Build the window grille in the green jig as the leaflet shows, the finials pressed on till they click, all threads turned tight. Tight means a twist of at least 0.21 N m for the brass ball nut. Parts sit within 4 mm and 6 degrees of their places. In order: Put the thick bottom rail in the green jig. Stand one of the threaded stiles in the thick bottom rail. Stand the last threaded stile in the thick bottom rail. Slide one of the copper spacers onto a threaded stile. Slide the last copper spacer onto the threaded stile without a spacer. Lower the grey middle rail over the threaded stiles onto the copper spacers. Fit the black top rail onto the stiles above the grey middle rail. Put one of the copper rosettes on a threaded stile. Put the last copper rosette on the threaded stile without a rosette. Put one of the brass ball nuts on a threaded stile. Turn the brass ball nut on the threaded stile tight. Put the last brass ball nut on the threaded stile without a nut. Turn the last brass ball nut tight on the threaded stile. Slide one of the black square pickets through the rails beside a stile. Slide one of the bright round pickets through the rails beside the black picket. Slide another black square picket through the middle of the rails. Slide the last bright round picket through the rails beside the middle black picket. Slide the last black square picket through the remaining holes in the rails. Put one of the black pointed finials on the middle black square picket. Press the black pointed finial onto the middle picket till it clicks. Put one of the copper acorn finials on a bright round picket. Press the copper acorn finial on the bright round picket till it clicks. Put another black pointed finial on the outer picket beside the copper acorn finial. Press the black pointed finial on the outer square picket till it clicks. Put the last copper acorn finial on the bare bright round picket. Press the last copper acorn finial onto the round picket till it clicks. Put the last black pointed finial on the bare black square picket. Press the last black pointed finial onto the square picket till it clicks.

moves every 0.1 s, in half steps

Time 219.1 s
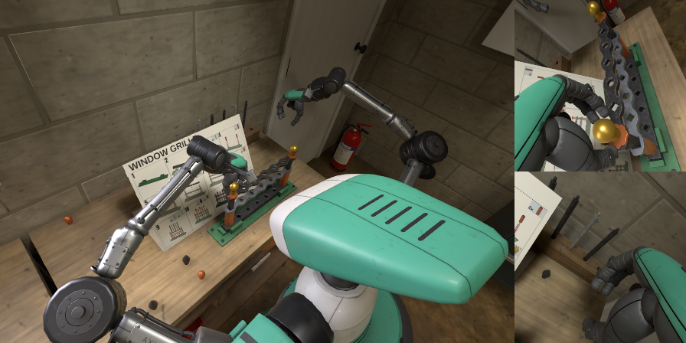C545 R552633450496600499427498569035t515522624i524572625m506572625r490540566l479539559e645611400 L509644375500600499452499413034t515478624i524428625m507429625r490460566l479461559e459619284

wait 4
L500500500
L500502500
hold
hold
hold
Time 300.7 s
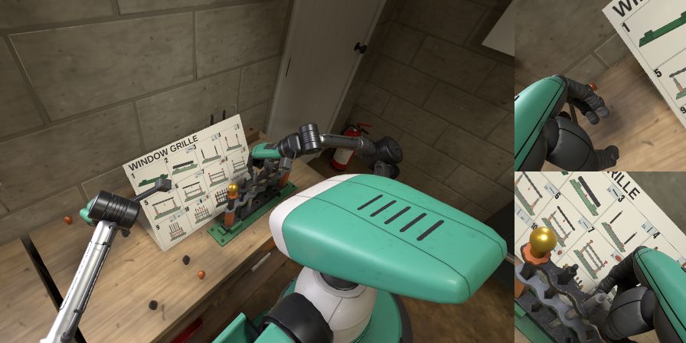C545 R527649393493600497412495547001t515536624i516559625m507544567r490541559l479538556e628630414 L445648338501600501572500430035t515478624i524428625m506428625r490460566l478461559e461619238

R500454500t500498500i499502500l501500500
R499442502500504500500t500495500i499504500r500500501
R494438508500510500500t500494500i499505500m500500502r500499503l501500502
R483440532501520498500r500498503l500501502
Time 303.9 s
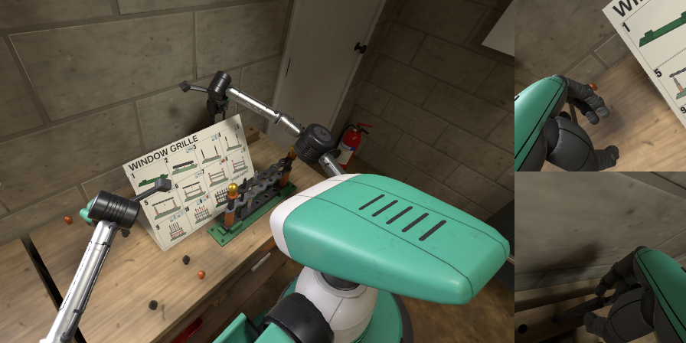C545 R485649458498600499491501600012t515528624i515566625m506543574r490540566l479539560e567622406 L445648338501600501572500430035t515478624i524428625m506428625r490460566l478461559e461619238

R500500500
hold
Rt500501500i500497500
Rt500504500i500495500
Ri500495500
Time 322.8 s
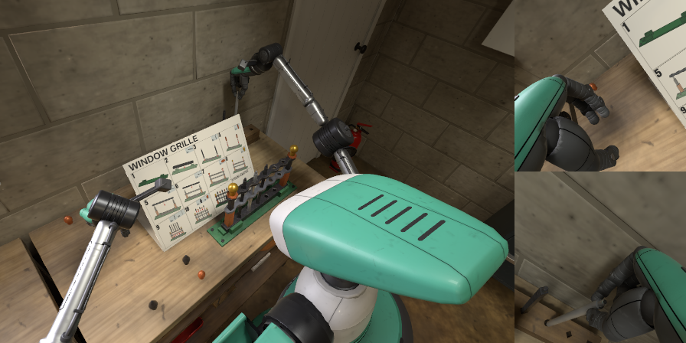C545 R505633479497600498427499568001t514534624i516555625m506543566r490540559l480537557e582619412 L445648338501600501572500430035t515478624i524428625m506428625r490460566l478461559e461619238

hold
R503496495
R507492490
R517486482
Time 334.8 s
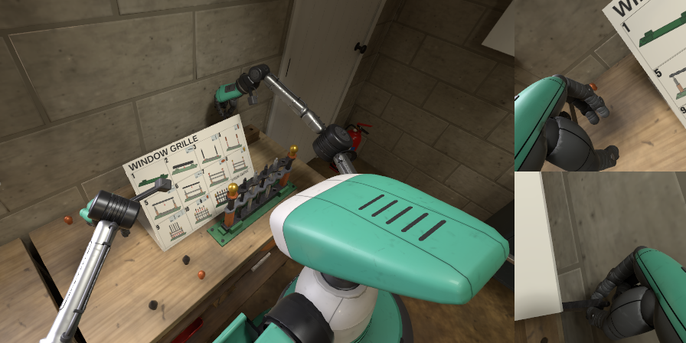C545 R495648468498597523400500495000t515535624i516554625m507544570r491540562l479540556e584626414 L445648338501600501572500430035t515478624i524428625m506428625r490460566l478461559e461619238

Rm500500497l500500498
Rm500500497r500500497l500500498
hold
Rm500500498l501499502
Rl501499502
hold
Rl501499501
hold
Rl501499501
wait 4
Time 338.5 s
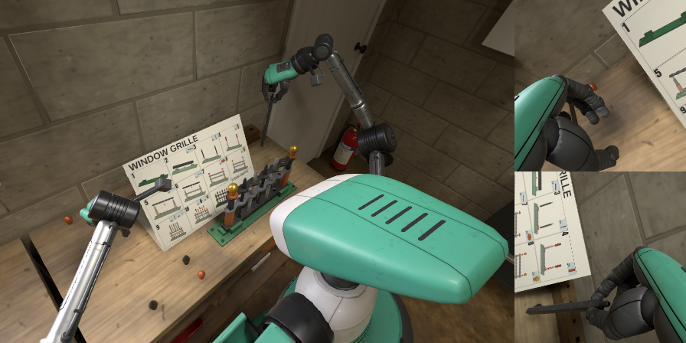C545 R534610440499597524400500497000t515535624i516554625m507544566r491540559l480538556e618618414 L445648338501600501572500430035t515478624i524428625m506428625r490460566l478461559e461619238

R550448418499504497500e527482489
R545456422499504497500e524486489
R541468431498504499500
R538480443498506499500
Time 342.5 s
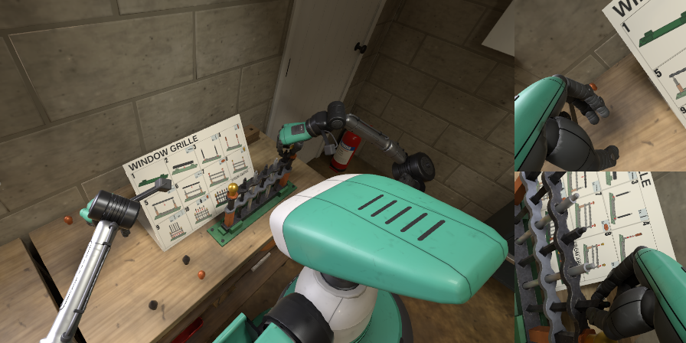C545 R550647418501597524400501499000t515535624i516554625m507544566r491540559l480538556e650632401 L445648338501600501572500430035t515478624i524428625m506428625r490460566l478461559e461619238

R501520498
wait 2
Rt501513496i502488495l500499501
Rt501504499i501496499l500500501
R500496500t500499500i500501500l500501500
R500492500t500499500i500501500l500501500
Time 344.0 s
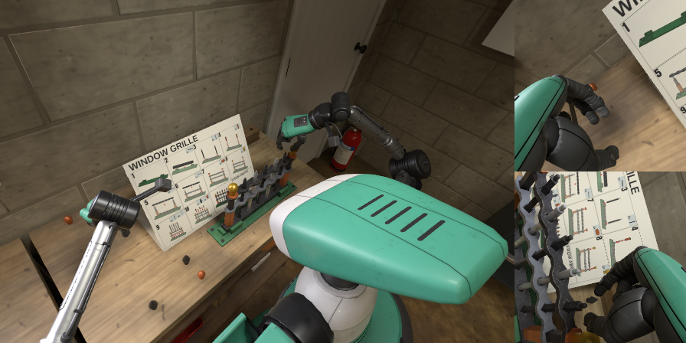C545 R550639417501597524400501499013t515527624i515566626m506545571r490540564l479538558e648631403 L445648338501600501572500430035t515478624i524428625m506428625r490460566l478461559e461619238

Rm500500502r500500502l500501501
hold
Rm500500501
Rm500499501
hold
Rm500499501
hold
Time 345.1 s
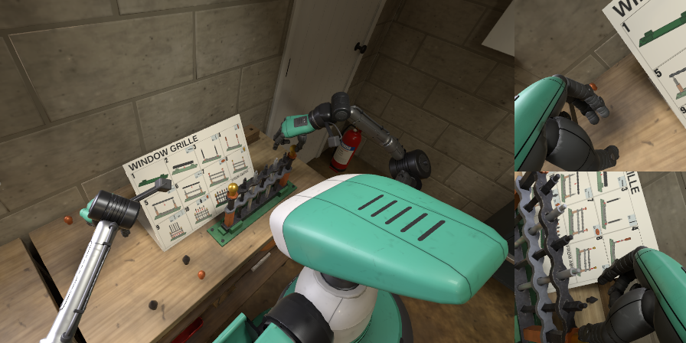C545 R550639417501597524400501499052t515506627i516591628m504556609r490540565l478539559e648631403 L445648338501600501572500430035t515478624i524428625m506428625r490460566l478461559e461619238

Rt501475496i506521496m500552527
Ri506510497m502538507
Rm503517500
hold
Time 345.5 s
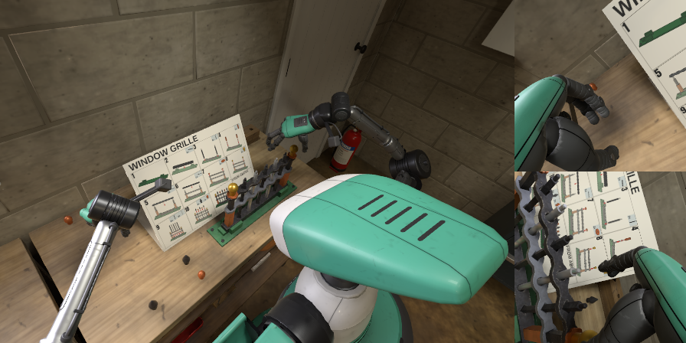C545 R550639417501597524400501499096t515488623i523602626m506605625r490540565l478539559e648631403 L445648338501600501572500430035t515478624i524428625m506428625r490460566l478461559e461619238

R500498500t500508502i501500500m501497500
R495480497t500514502i501495500m500490500
R488458489501498503500t499517501i500491499m500488500
R473442472494492506500t499512500i500494499m500488500e465480520
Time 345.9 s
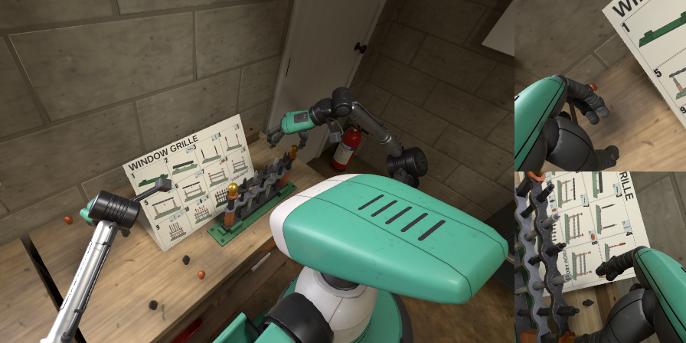C545 R548633416499597524400500498075t515503625i523593627m507595625r490540565l478539559e645630405 L445648338501600501572500430035t515478624i524428625m506428625r490460566l478461559e461619238

R460440456490488508500t500510500i500497498m500488500e456474523
R447454436486484507500t500512500i500494499m500488500e454476522
R440478421486482507500t500513500i500489500m500488500e450478522
R436500416487484506500t500511500i500489500m500488500
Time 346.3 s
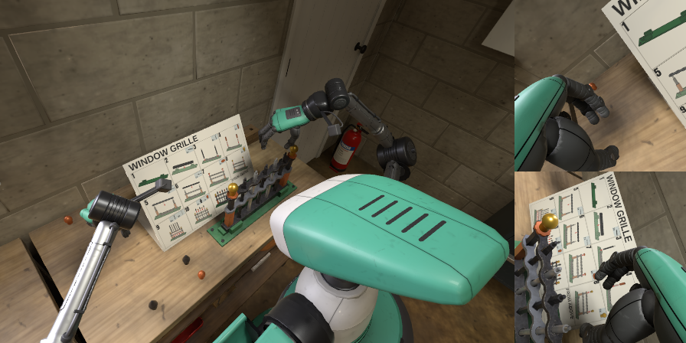C545 R537625402492599514401494487050t515517625i523584626m507579625r490540565l478539559e635625410 L445648338501600501572500430035t515478624i524428625m506428625r490460566l478461559e461619238

R435514413488486504500t500508500i500488500m500490500
R438528413489488502500t500502500i500489500m500495500
R439536416490490501500t500502500i500495500m500497500
R439542418490490501500t500499500m500499500e442492514
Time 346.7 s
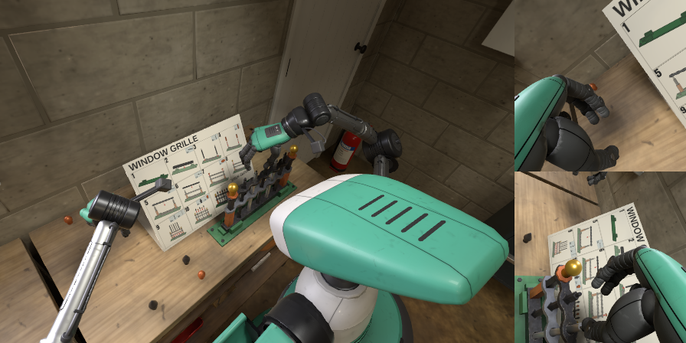C545 R524632383491599506402493479036t515522625i523573626m506572625r490540565l478539559e624623414 L445648338500600501572500430035t515478624i524428625m506428625r490460566l478461559e461619238

R441544420493492500500t500505499i500499499m500496499e439490512
R441546420494494501500t500501500i500498500m500499500e436492510
R440548421494494498500t500505499i500497499m500498499e422496508
R440550421494494498500t500499500i500498500m500501500e418494503
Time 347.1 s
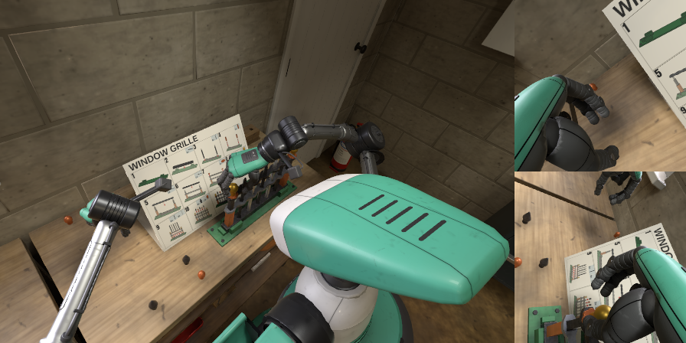C545 R511642366493600501404493475030t515525624i523571625m506569625r490540565l478539559e609621416 L445648338500600501572500430035t515478624i524428625m506428625r490460566l478461559e461619238

R440554424496494499500
R440554424497496501500
R440552424497496498500
R440554424
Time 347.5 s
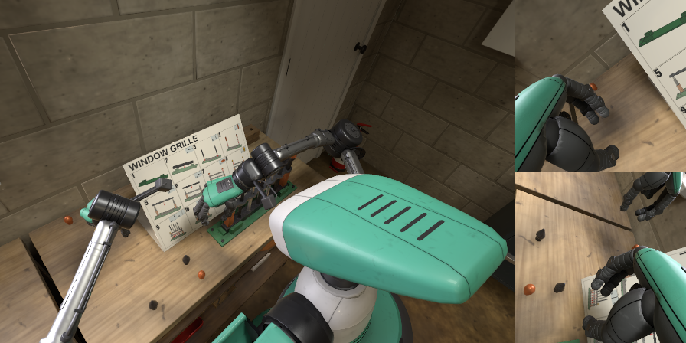C545 R499653350495600498404494471032t515523624i523570625m506570625r490540565l478539559e590621415 L445648338500600501572500430035t515478624i524428625m506428625r490460566l478461559e461619238

R439556426498498499500e412504477
R439556426498498499500e412506470
R441556427e414510464
R441558427500500500500e414514457
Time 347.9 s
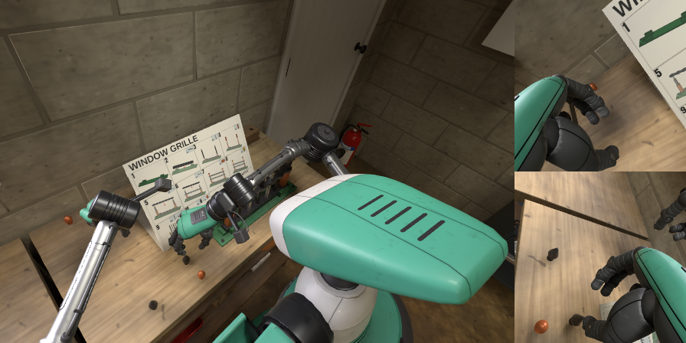C545 R487665334496600497405496470032t515523624i523570625m506570625r490540565l478539559e571622408 L445648338500600501572500430035t515478624i524428625m506428625r490460566l478461559e461619238

R438558427500502500500e415514448
R438558427501502498500e418516443
R440556428e425522440
R444554436e433524438
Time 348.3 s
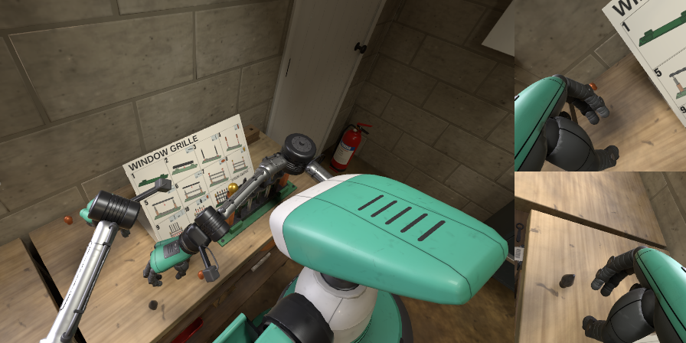C545 R474677318498600497404498470032t515523624i523570625m506570625r490540565l478539559e553626396 L445648338501600501572500430035t515478624i524428625m506428625r490460566l478461559e461619238

R448548444500502500500
R461538457e461532457
R473528472e474542471
R484514487e487532484
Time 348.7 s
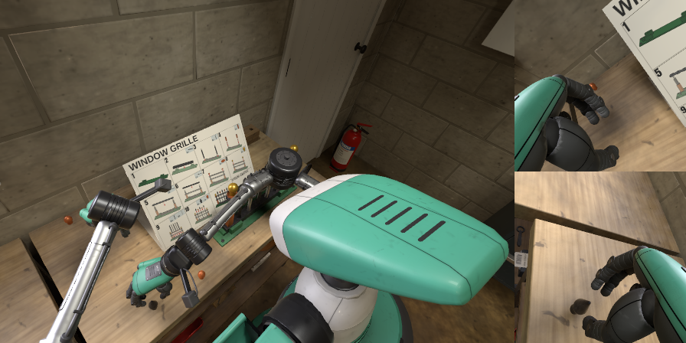C545 R467685310499600497404498471032t515523624i523570625m506570625r490540565l478539559e544632387 L445648338501600501572500430035t515478624i524428625m506428625r490460566l478461559e461619238

R495504497502500501500
R499500502
hold
R500502500
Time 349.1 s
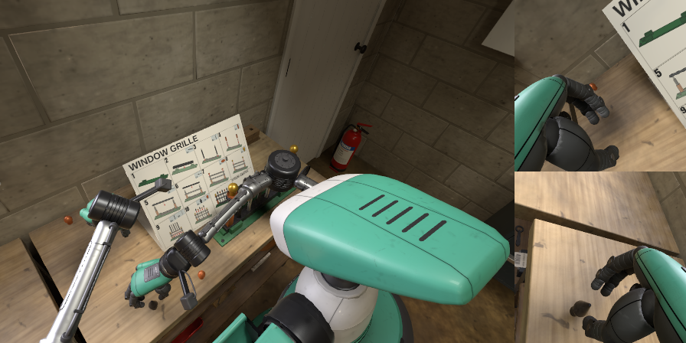C545 R467685310498600498404498471032t515523624i523570625m506570625r490540565l478539559e544634386 L445648338501600501572500430035t515478624i524428625m506428625r490460566l478461559e461619238

R500516500498500499500
R500532500497500498500
R500542500e500536500
R500544500498500499500e501548498
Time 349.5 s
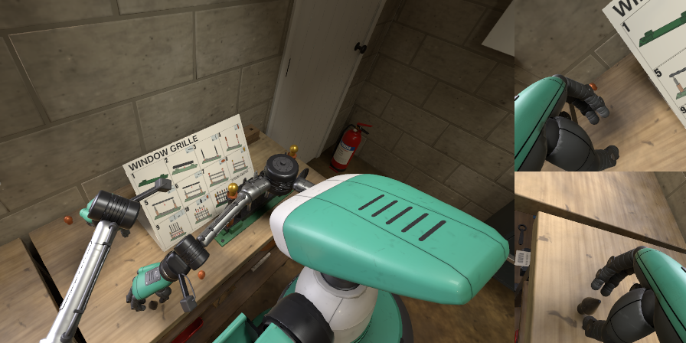C545 R467692310500600496404499471032t515523624i523570625m506570625r490540565l478539559e544638386 L445648338501600501572500430035t515478624i524428625m506428625r490460566l478461559e461619238

R500542500e501544498
R502534501e504538498
R502520501e504526501
hold
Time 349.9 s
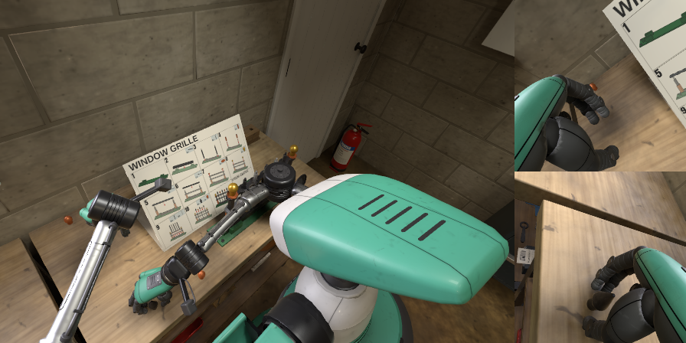C545 R467697310500600496404499471032t515523624i523570625m506570625r490540565l478539559e544646386 L445648338501600501572500430035t515478624i524428625m506428625r490460566l478461559e461619238

R500502500
hold
Rt500501500i500499500m500499500
Rt500504500i500496500m500496500
hold
Rt500504500i500496500m500496500
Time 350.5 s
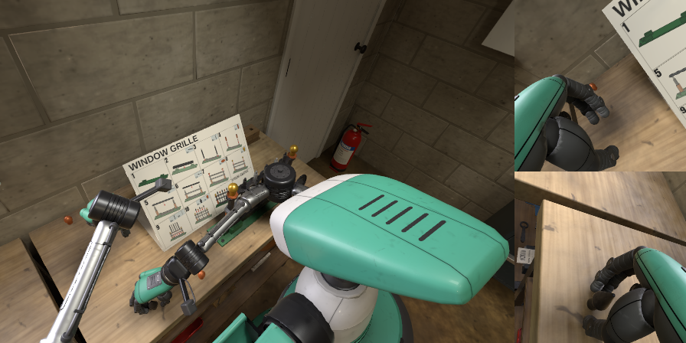C545 R467697310500600496404499471028t515524624i523567625m506567625r490540566l478539559e544646386 L445648338501600501572500430035t515478624i524428625m506428625r490460566l478461559e461619238

Rt500504500i500496500m500496500
Rt500504500i500496500m500496500
Rt500505500i500496500m500496500
Rt500506500i500496500m500496500
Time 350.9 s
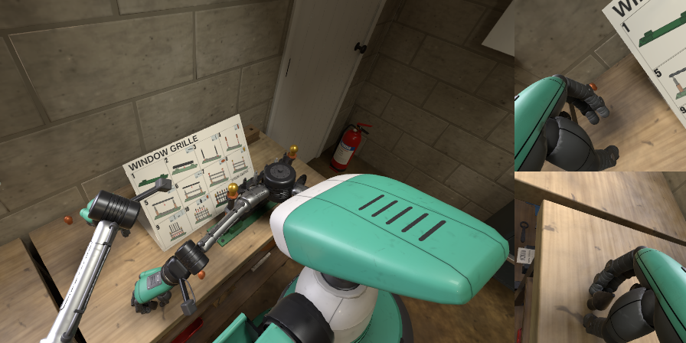C545 R467697310500600496404499471021t515527625i523562625m506562625r490540566l478539559e544646386 L445648338501600501572500430035t515478624i524428625m506428625r490460566l478461559e461619238

Rt500506500i500496501m500496501
Rt500506499i500496500m500496500
Rt500507499i500495500m500495500
Rt500507500i500494500m500494500
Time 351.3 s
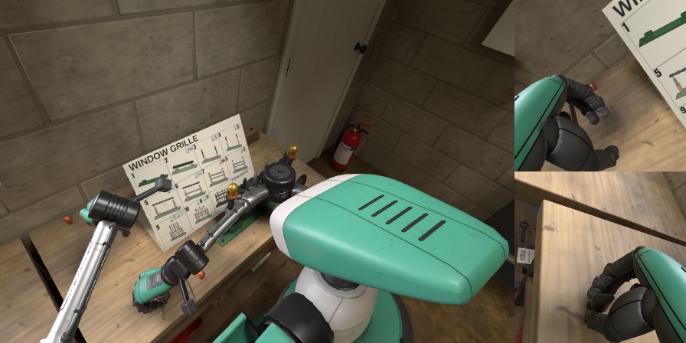C545 R467697310500600496404499471011t515531625i524557626m506557625r490540565l478539559e544646386 L445648338501600501572500430035t515478624i524428625m506428625r490460566l478461559e461619238

Rt500503500i500495500
Rt500504499i500498499m500499499
Rt501513496i499495497m499495497r500500499l501500499
Rt502521492i498492496m499492495r500500497l501500497
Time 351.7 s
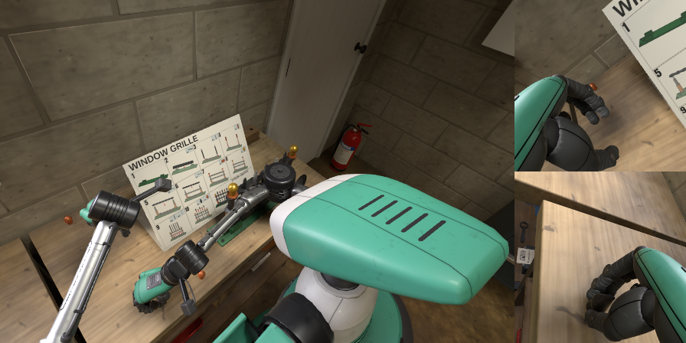C545 R467697310500600496404499471008t515532625i524555625m506556625r490540565l479539559e544646386 L445648338501600501572500430035t515478624i524428625m506428625r490460566l478461559e461619238

Rt502523491i498490496m499491495
Rt502521492i498489496m500490495r500500497l501500497
Rr500500497l501500498
Ri497489496l500500498
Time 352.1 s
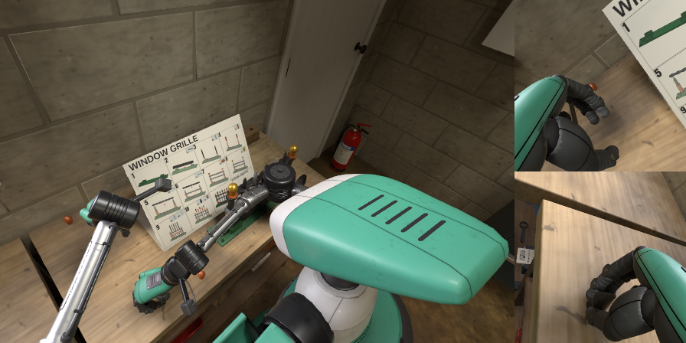C545 R467698310500600496404499471006t516534624i525555625m507555625r491540561l479539555e544646386 L445648338501600501572500430035t515478624i524428625m506428625r490460566l478461559e461619238

Rt501520493r500500497l500500498
Rl501499502
Ri497491497m499493497
hold
Rl501499502
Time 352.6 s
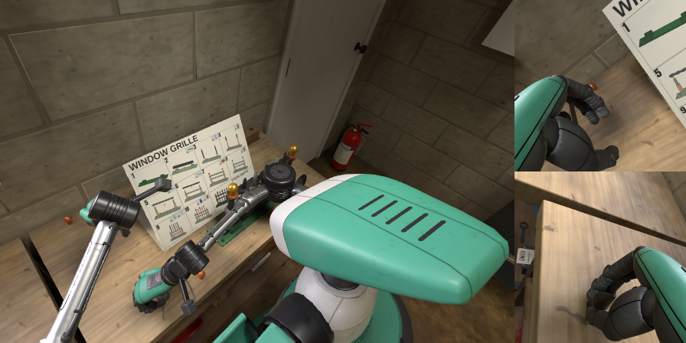C545 R467697310500600496404498471006t516534624i524556626m507556625r491540559l480538557e544646386 L445648338501600501572500430035t515478624i524428625m506428625r490460566l478461559e461619238

Ri498490496m499492496
Rl502499501
hold
hold
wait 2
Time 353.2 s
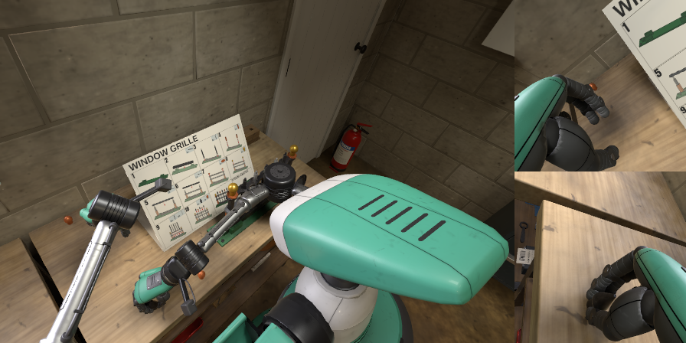C545 R467697310500600496404498471006t516534624i524555625m506555625r491540559l481537557e544646386 L445648338501600501572500430035t515478624i524428625m506428625r490460566l478461559e461619238

R504484505
R511468512
R526454529
R543448543501500498500
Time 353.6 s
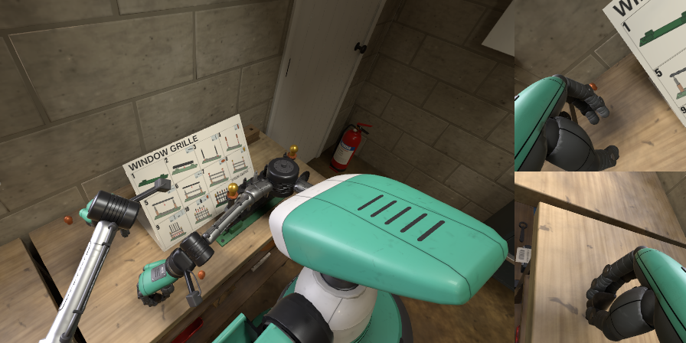C545 R470691314500600496404499471006t516534624i524555625m506555625r491540559l481537557e546644389 L445648338501600501572500430035t515478624i524428625m506428625r490460566l478461559e461619238

R557440559
R565436565e560468564
R567434569e569466563
R570434568501500498500e574468559
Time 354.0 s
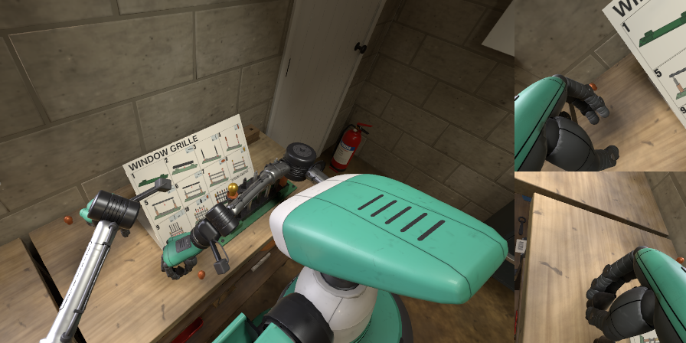C545 R483678328500600497404499471006t516534624i524555626m506555625r491540559l481537557e558638402 L445648338501600501572500430035t515478624i524428625m506428625r490460566l478461559e461619238

R570432568e576470551
R570434568
R570432568501500498500
R570434568501502498500
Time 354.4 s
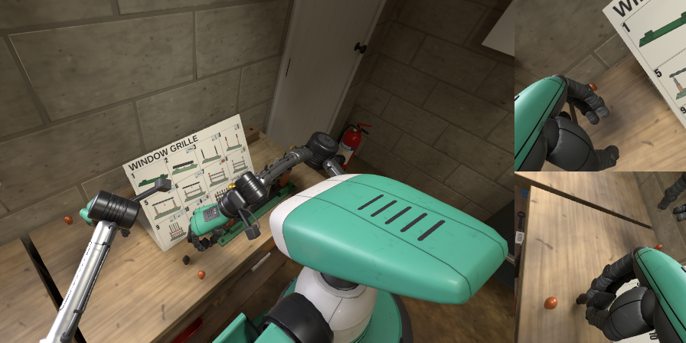C545 R496666340500600497404499472006t516534624i524555626m506555625r491540559l481537557e576633412 L445648338501600501572500430035t515478624i524428625m506428625r490460566l478461559e461619238

R569434570
R569434570501502498500
R569434570501502498500e591482515
R568436572501504498500e591480508
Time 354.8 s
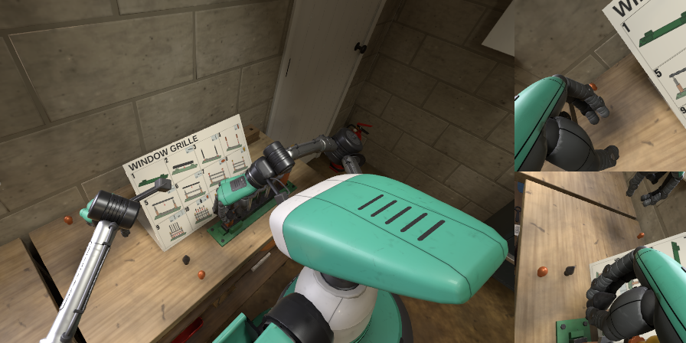C545 R512651357499600498404499474006t516534624i524555626m506555625r491540559l481537557e595630417 L445648338501600501572500430035t515478624i524428625m506428625r490460566l478461559e461619238

R568438574501506498500e596486504
R567440576501506498500
R565442582500508500500
R562448587500512500500
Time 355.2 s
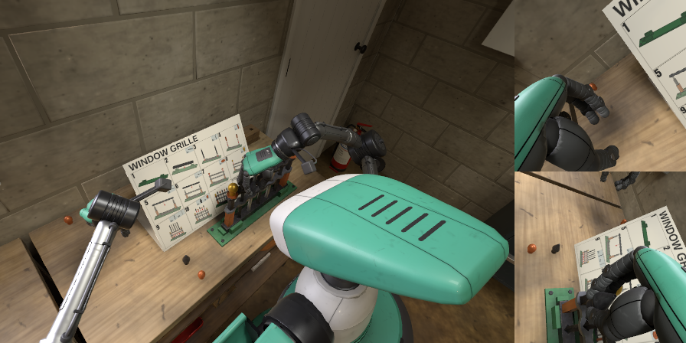C545 R525639373498600499402498479006t516534624i524555626m506555625r491540559l481537557e614628417 L445648338501600501572500430035t515478624i524428625m506428625r490460566l478461559e461619238

R558458594500514500500
R551470597502516501500
R537488597502518501500
R522506589501518503500
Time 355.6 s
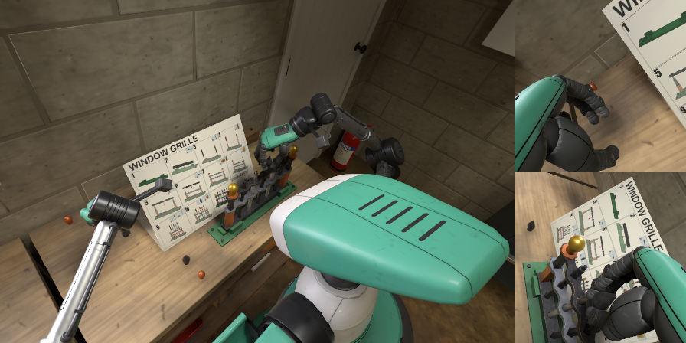C545 R534634391497600500401497489006t516534624i524555626m506555625r491540559l481537557e629630413 L445648338501600501572500430035t515478624i524428625m506428625r490460566l478461559e461619238

R509520566502514501500
R502524540502508501500
R498516518
hold
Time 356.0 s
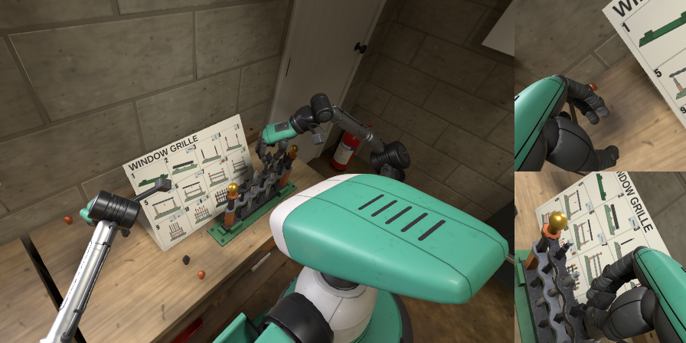C545 R535639401496600500400496496006t516534624i524555626m506555625r491540559l481537557e634631411 L445648338501600501572500430035t515478624i524428625m506428625r490460566l478461559e461619238

R500498500
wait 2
R501504498502502501500
R501508498501502503500
R501508498501500503500
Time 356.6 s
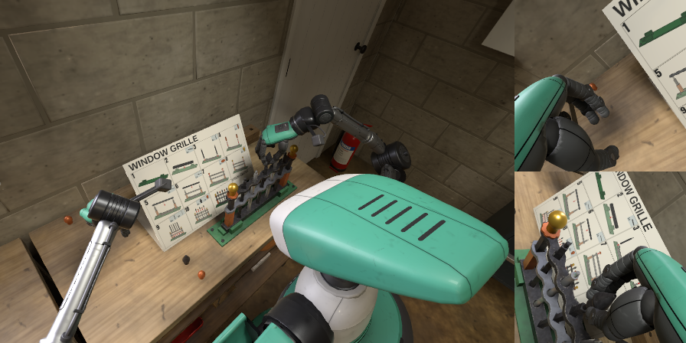C545 R535639401496600501400496497006t516534624i524555626m506555625r491540559l481537557e635632411 L445648338501600501572500430035t515478624i524428625m506428625r490460566l478461559e461619238

R501506498
R501504498
R500504500
R500504500
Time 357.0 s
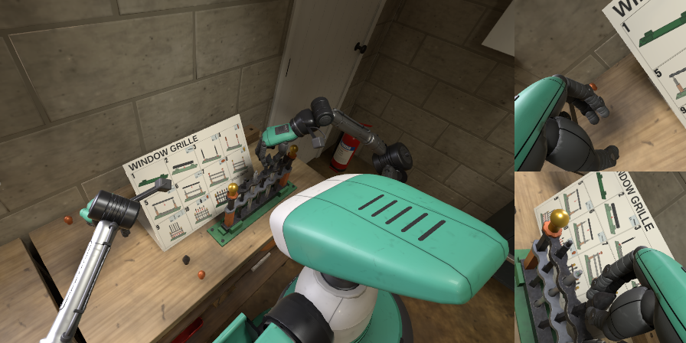C545 R535641401495600501400495497006t516534624i524555626m506555625r491540559l481537557e636632410 L445648338501600501572500430035t515478624i524428625m506428625r490460566l478461559e461619238

R500506500
R500506500
R500506500
R501506498
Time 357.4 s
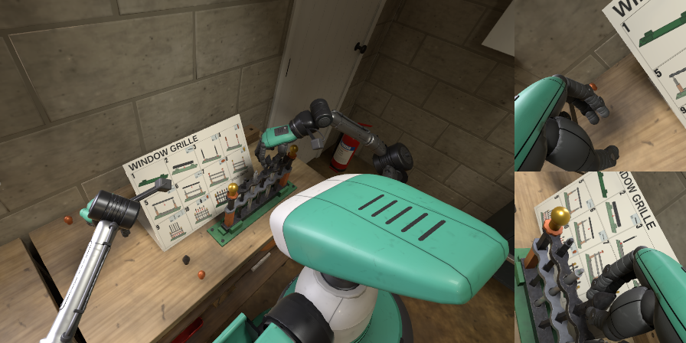C545 R535642401495600501400495497006t516534624i524555626m506555625r491540559l481537557e636632410 L445648338501600501572500430035t515478624i524428625m506428625r490460566l478461559e461619238

R501506498
hold
hold
hold
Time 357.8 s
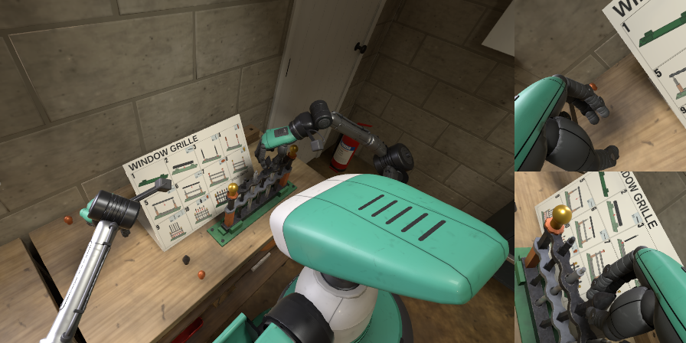C545 R535643401495600501400495497006t516534624i524555626m506555625r491540559l481537557e637632410 L445648338501600501572500430035t515478624i524428625m506428625r490460566l478461559e461619238

Rt500510497i499495498m500496498l500499501
Rt500499500i500499500m500499500l500500501
Ri500501500m500501500l500501500
Rt500499500i500502500m500502500l500501499
Rt500499500i500503500m500503500
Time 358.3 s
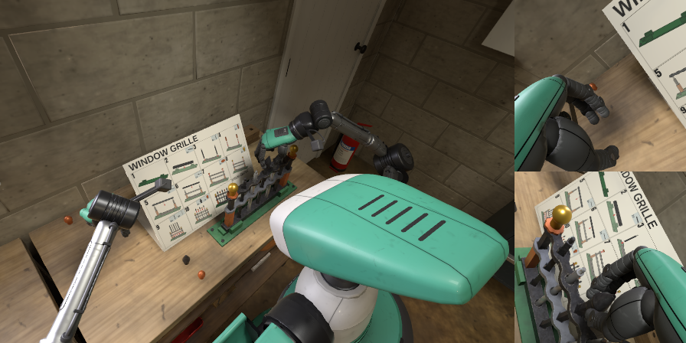C545 R535643401495600501400495497010t516532624i525557626m507558625r491540559l480537557e637632410 L445648338501600501572500430035t515478624i524428625m506428625r490460566l478461559e461619238

Rt500498500i500503500m500503500l501500500
Rt500493500i500510500m500510500r500500502l500501501
Ri499508500m500508500r500500504
Rt500497500r500499504l499501502
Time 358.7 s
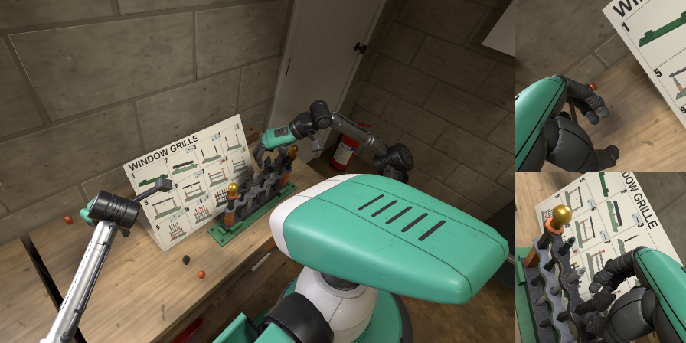C545 R535643401495600501400495497025t515526624i524566626m507566625r491540561l479538558e637632410 L445648338501600501572500430035t515478624i524428625m506428625r490460566l478461559e461619238

Rl500501501
R500492500r499500502
R497478501498500499500r499500502l500501501
R497464501497500498500e480484508
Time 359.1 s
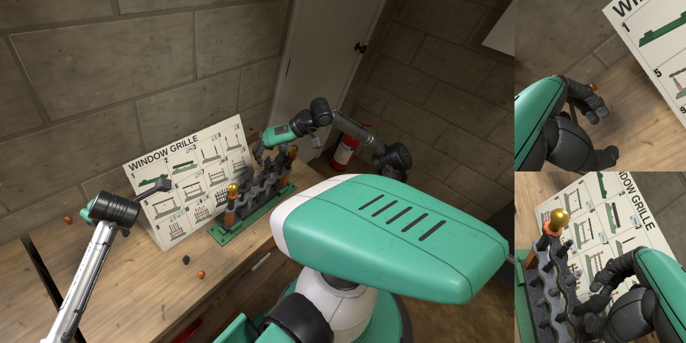C545 R534640401495600500400495497025t516527624i524567626m507567625r490540564l479539560e636632410 L445648338501600501572500430035t515478624i524428625m506428625r490460566l478461559e461619238

R497454501497500498500r500500502e472482510
R496454499497500498500
R491464499497500498500r500501501
R483474501498500496500
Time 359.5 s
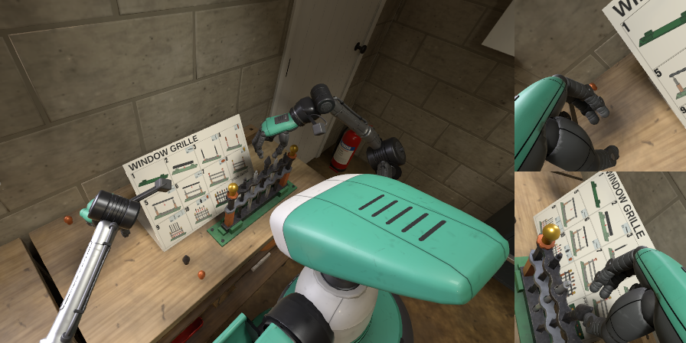C545 R533632401497600498400497497025t516527624i524567626m507567625r490540566l479539560e630629413 L445648338501600501572500430035t515478624i524428625m506428625r490460566l478461559e461619238

R476486501498500496500
R477494499
R487496498
hold
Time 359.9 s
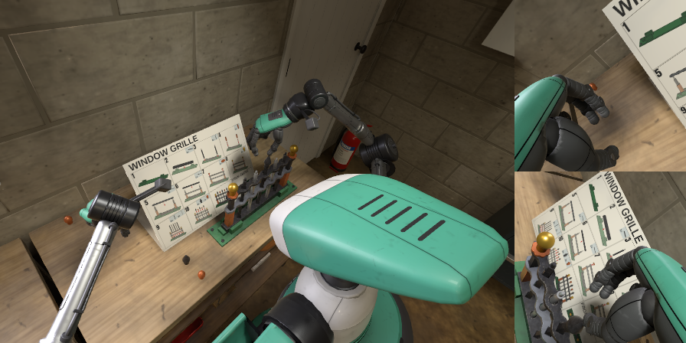C545 R529630401499600497400498497025t516527624i524567626m507567625r490540566l479539560e624628415 L445648338501600501572500430035t515478624i524428625m506428625r490460566l478461559e461619238

hold
hold
R503502499
R503506499
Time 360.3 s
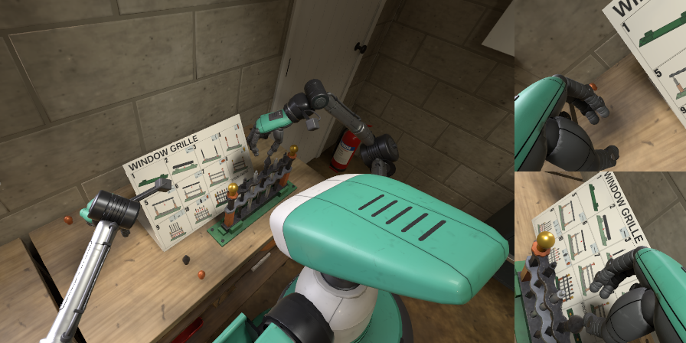C545 R529631401498600497400498497025t516527624i524567626m507567625r490540566l479539560e624628415 L445648338501600501572500430035t515478624i524428625m506428625r490460566l478461559e461619238

R503508499
R502510501
R502512501
R503516499t499500500
